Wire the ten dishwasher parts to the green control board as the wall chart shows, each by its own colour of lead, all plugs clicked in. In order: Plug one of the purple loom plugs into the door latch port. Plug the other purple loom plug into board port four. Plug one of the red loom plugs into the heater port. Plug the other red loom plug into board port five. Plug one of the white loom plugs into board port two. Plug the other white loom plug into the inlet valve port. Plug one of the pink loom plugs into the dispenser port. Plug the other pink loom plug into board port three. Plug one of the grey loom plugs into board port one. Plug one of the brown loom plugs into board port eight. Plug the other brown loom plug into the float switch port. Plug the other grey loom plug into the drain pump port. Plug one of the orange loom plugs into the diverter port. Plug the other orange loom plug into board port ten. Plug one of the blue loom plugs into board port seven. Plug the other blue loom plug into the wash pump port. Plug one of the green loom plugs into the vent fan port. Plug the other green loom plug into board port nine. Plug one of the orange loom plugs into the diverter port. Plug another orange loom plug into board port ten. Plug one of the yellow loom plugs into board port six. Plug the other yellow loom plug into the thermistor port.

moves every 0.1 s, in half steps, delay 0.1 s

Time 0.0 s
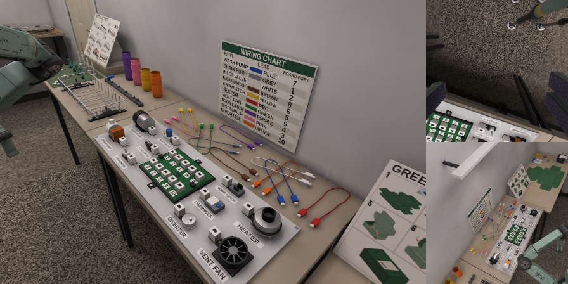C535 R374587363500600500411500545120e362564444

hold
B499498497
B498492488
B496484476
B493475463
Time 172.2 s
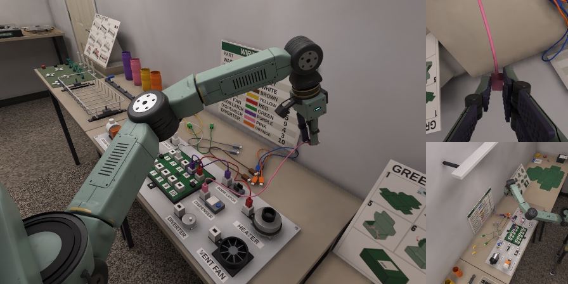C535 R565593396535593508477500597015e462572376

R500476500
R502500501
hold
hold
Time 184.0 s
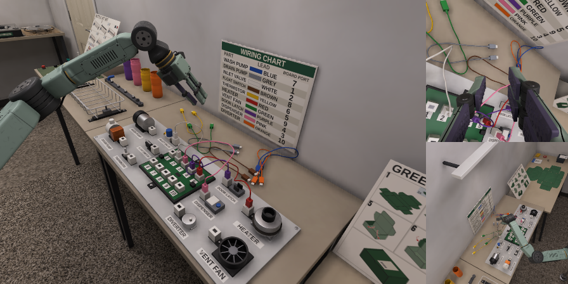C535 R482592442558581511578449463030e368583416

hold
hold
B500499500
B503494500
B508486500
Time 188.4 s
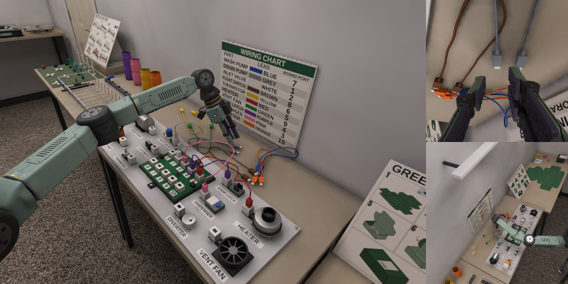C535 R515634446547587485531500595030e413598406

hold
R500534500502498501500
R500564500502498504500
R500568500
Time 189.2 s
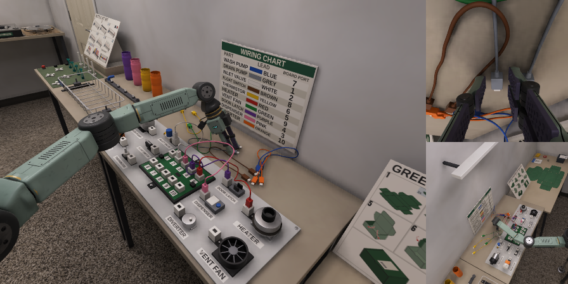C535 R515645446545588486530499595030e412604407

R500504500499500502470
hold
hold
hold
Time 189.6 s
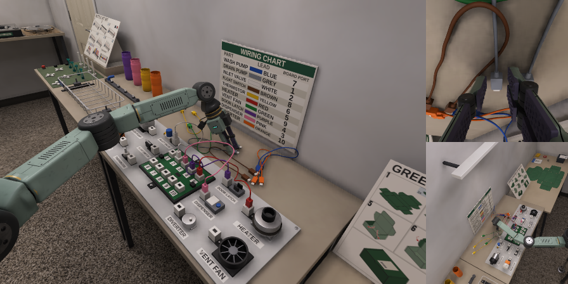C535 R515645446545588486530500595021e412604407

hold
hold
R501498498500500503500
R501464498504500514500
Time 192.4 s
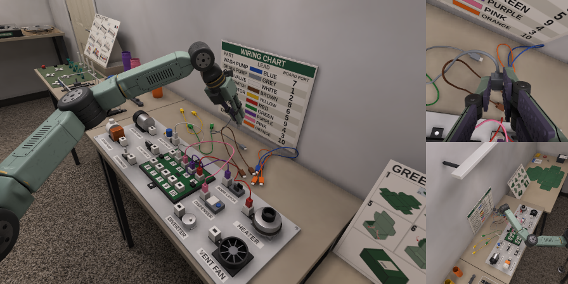C535 R517601438553583519575465443015e402581405

R507388474536508486500
R504392477537506488500e482456487
R506390478537506488500e495472490
R504390480539504489500e504486493
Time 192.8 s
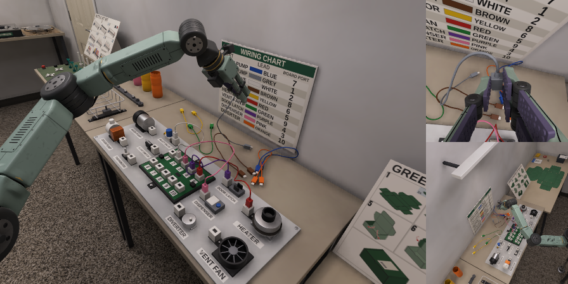C535 R518578433561571536569475431015e399572403

R503392481538504491500e512490492
R505392483539502492500e519490490
R505388483539502492500e526488488
R503394484538500493500e531496490
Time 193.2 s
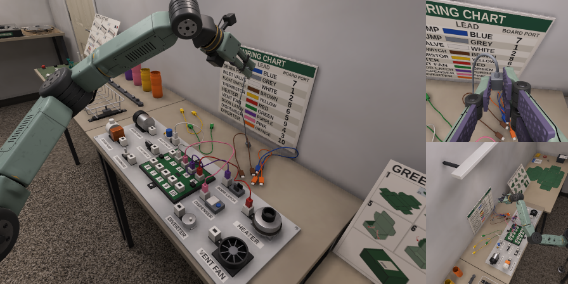C535 R519559430566557549566489426015e401570402

R502432491525500496500e521502494
R503476497
hold
hold
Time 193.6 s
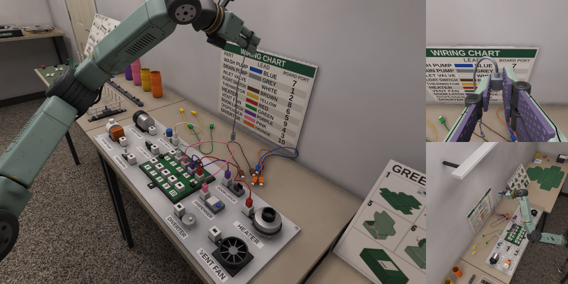C535 R519544428567545558565500424015e406570400

hold
hold
hold
hold
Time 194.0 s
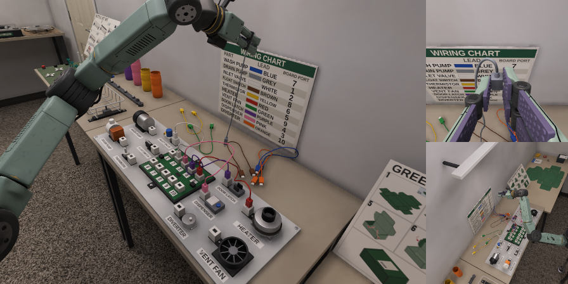C535 R519544427567545558565500424015e406570400

hold
hold
hold
hold
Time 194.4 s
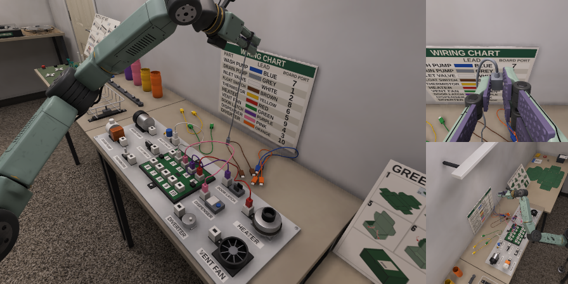C535 R519544427567545558565500424015e406570400

hold
hold
B500502500
B500509500
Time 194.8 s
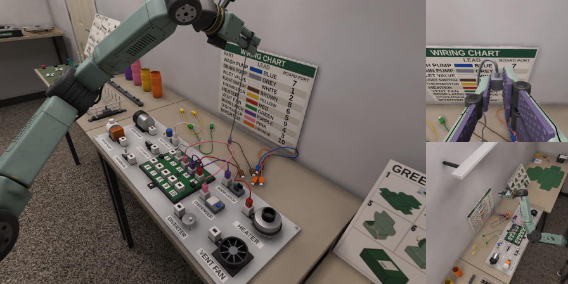C535 R519544427567545558565500424015e405570400

R499500502 B500518500
B500527500
B499530500
B499529500
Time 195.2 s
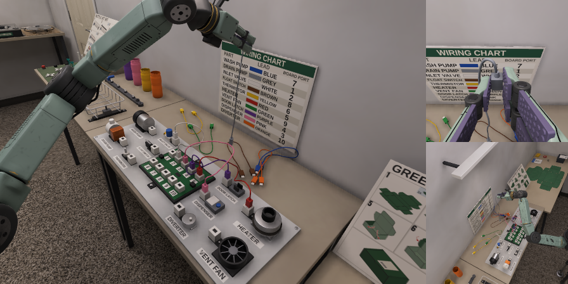C535 R515544432567545558565500424015e401570405

B500521500
hold
hold
hold
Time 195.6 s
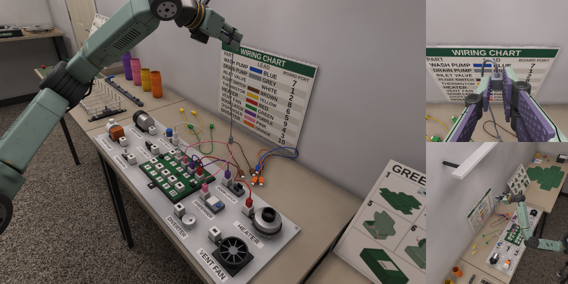C535 R509544440568545558565500424015e395570412

hold
hold
hold
hold
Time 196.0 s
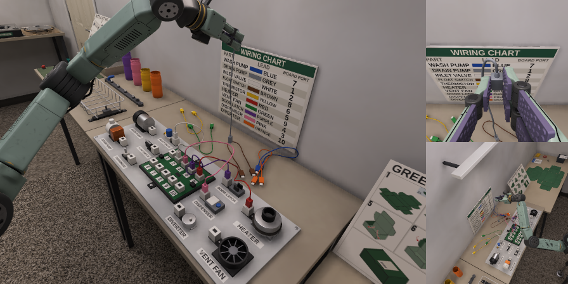C535 R509544439567545558565500424015e396570411

hold
hold
hold
R502502501
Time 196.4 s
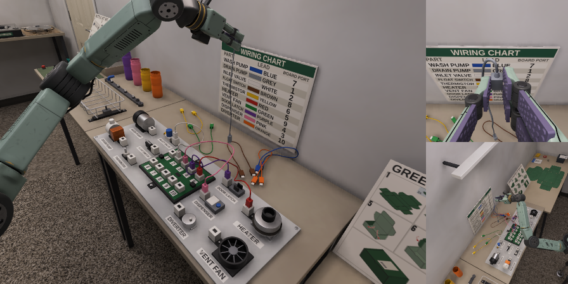C535 R509544439567545558565500424015e396570411

R505508512e497498500
R513522533499504502500e494496500
R518534561496506505500e491488498
R516536588495506506500e488478492
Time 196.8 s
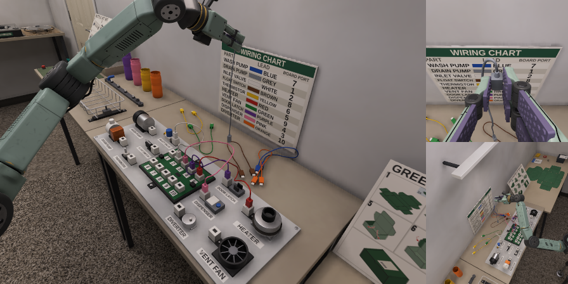C535 R511546441568546557565500424015e395569411

R504522602495504506500e492466485
R488502601496500505500e497462479
R476486594497498503500e504460477
R471474581497498503500e514466475
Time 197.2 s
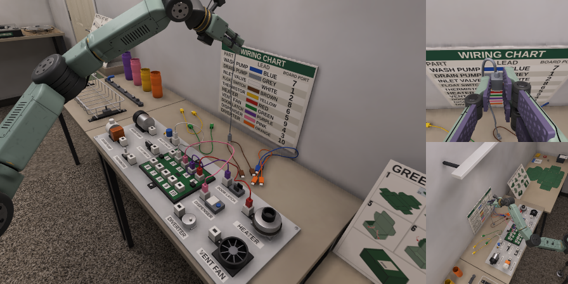C535 R511551463567552554563500422015e395562407

R472468566497496503500e521474476
R475470553e524480479
R482478535e519486485
R486484525502498501500e515490486
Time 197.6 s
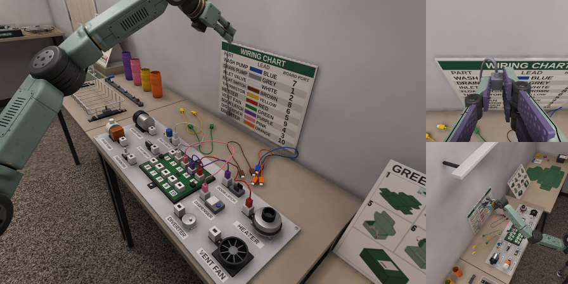C535 R506546475565554554564500423015e398558404

R494490510
R497496503500498500500
hold
hold
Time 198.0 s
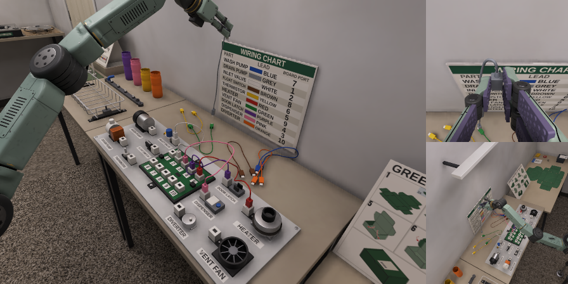C535 R504543478564554555565500424015e400557402

hold
hold
hold
hold
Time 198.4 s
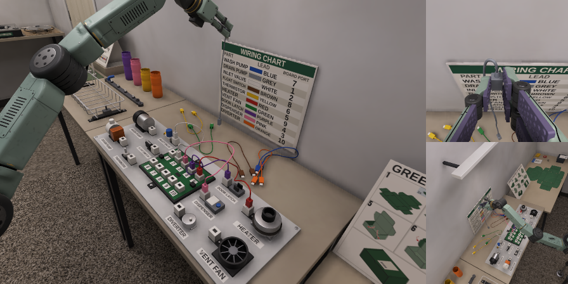C535 R504544478564554555565500424015e400557402

hold
R500544500e469526529
R498588496501502498500e441556558
R491610489e426578568
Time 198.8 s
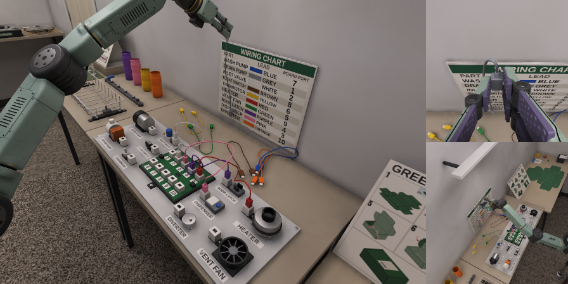C535 R505546477564554555565500424015e398558404

R486600480501502498500e436584558
R489558482501502498500e464556535
R495522493
hold
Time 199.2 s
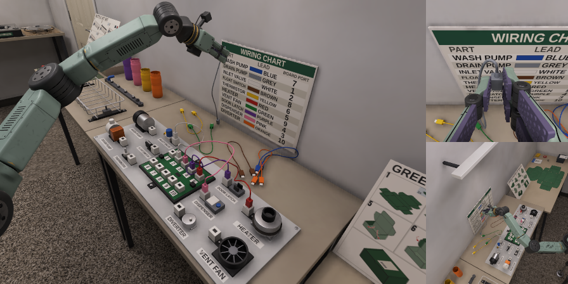C535 R503565475565552555564500423015e386573415

hold
hold
hold
hold
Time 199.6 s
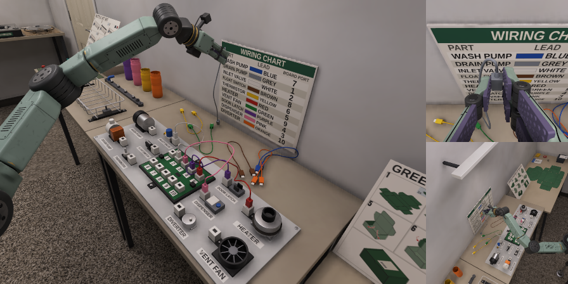C535 R502565475565552555564500423015e386573415

B495500500
B482500500
B466501500
B456502500
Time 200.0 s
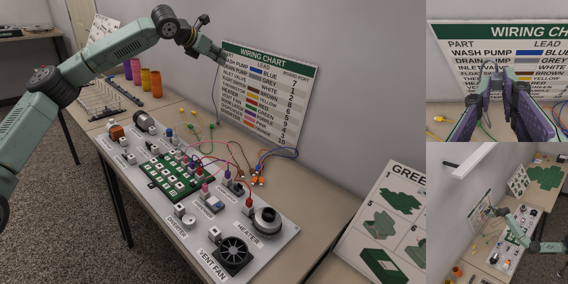C535 R498566471565553555564500423015e381573411

B458502501
B470501501
hold
hold
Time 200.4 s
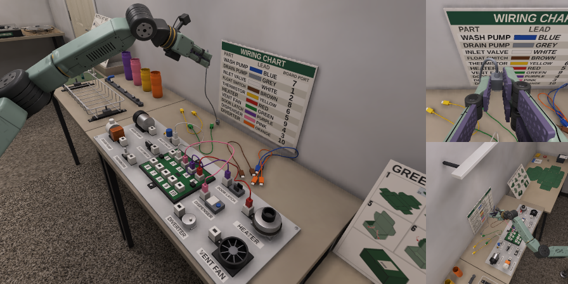C535 R487565462565552555564500423015e371573403

hold
hold
hold
hold
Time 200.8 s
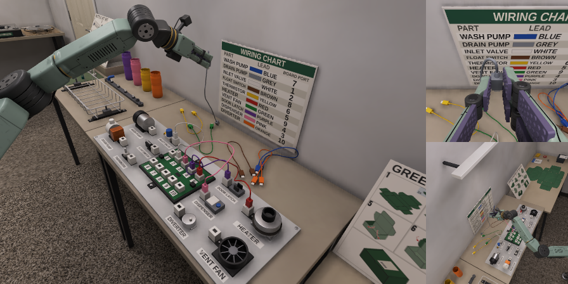C535 R487565463565552555564500423015e371573403

hold
hold
R482532479
R462564456501502498500
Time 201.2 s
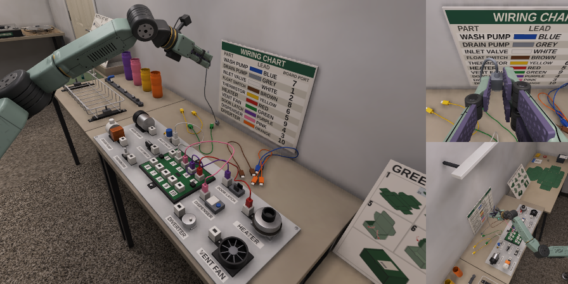C535 R487566463565552555564500423015e371573403

R445582444503502497500
R443576444
R441574443498502499500
R441576443498502499500
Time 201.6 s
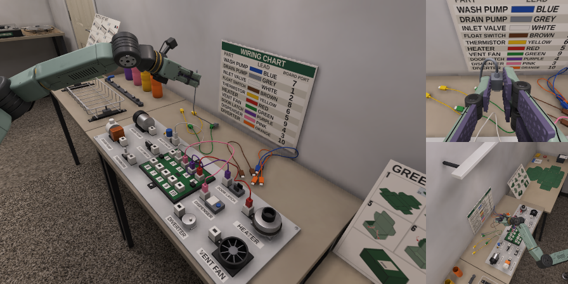C535 R477581451566550555564501423015e354579406

R440578444501502498500
R444580448501502498500
R453586456
R461596463500502500500
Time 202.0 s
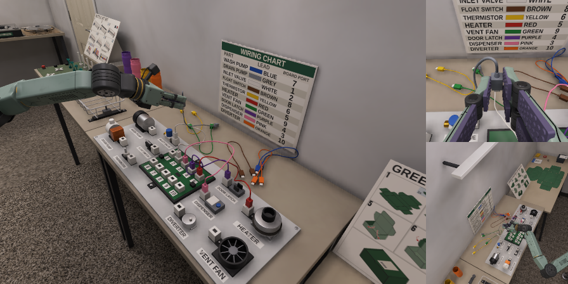C535 R464599439568548555563500422015e334590406

R467602468501502498500
R470602471
R470604471e463568494
R473596473501502498500e467562492
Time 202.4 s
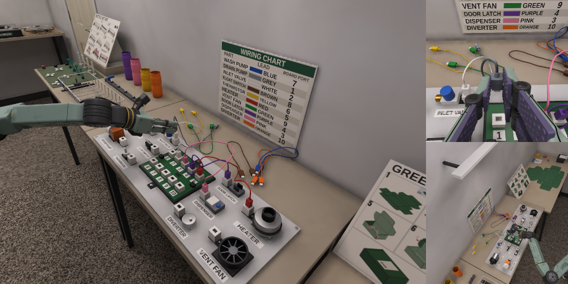C535 R457620433569547555562500422015e326604405

R483560483
R492526493
hold
hold
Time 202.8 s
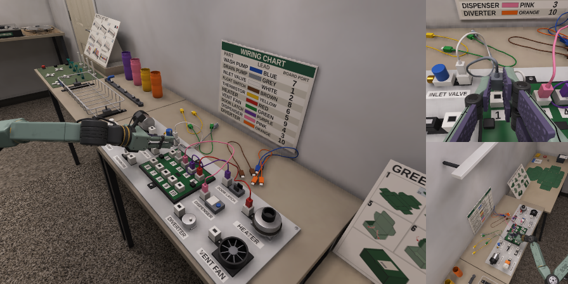C535 R455628431570546555562501421015e323609404

hold
hold
hold
R502500501
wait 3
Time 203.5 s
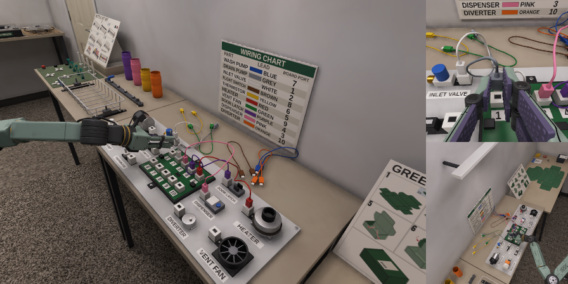C535 R455628431570546555562501421015e323609404

R503516500497498500500
R504528498496498502500
R504528498497498500500
R502516501
R500512500
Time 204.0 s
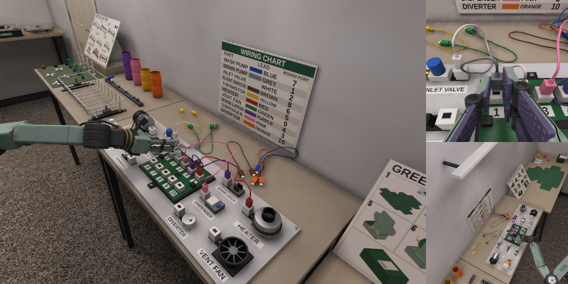C535 R456632431569547555563499422015e324613404

R500512500
R500514500499500502500
R499514502
R502522501496500505500
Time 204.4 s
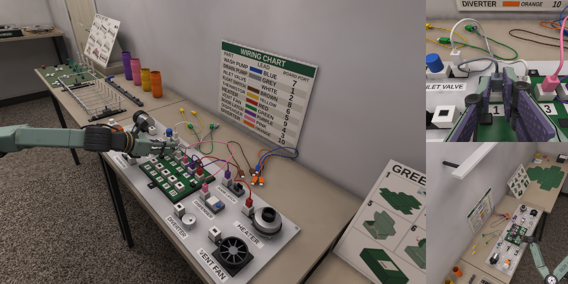C535 R456634431569547555563499422015e324614404

R503528503493500508500
R504524501
hold
R502516501
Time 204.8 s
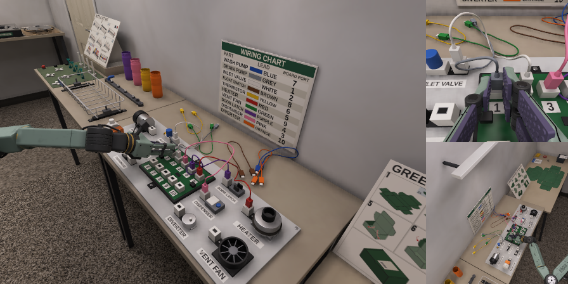C535 R456636431568549554563499422015e325614405

hold
hold
R502508501496500505510e503484503
R503502500496500505511
R503500500
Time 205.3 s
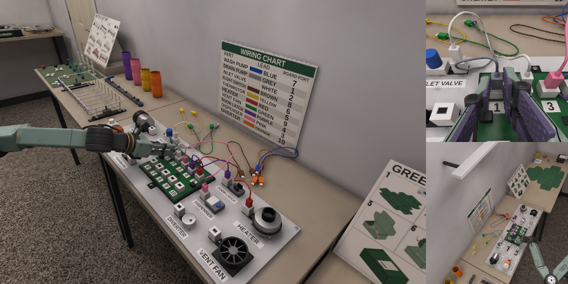C535 R456637431567551554563499422018e325613405

hold
hold
R494496498
R470478476
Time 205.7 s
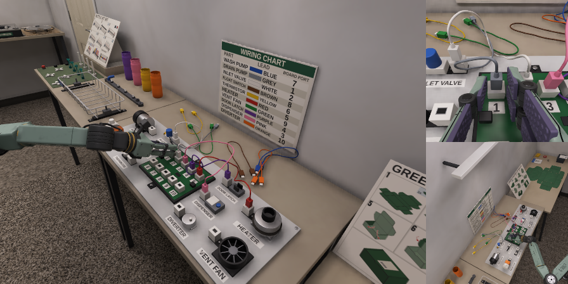C535 R456636431567551553563499422026e325612405

R446454458497500500504
R455430469486502504500e462438483
R481416491471504509500
R500408503463504512500
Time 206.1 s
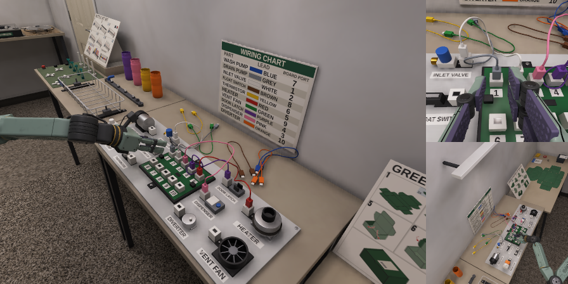C535 R448626426567556550562495422030e318606402

R503404503461502514500
R502404504461502514500
R503406503461502514500
R511408499463502515500
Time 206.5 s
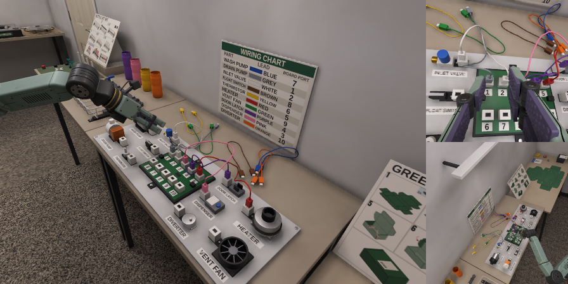C535 R448606426561573530562480424030e323589402

R517420493466500515500
R514448493478500510500
R505480497
hold
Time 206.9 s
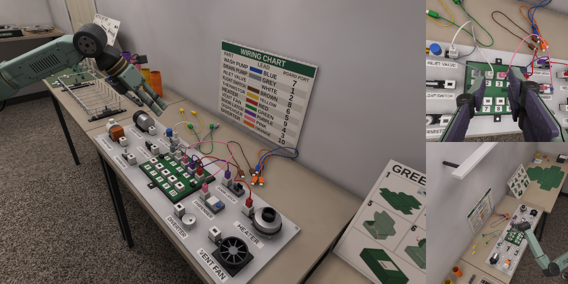C535 R451592425555582514564470429030e336579403

hold
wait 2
R499502502
hold
R500502500
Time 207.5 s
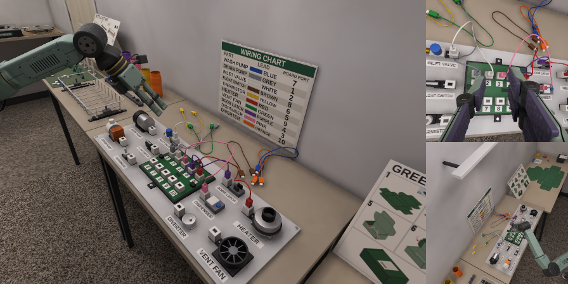C535 R451592425555582515564470429030e336579403

hold
hold
B501500500
B507496500
B519489500
